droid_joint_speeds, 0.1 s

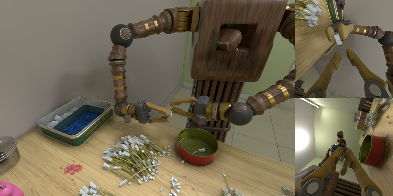R joints 85 49 26 78 59 -86 -70, 450 -268 881, 34 92 18, 0 19 -98, 8. L joints 72 -4 71 58 2 -44 -18, 397 -241 888, -35 -92 -19, 3 -22 98, 16. Torso joints 400. Camera 887 -258 1204, -85 -15 -50, -17 99 -1

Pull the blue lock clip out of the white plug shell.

[0.00, 0.00, 0.00, 0.00, 0.00, 0.00, 0.00, 0.95, 0.00, -0.09, -0.01, -0.26, 0.01, -0.18, 0.02, 0.84, 0.000]
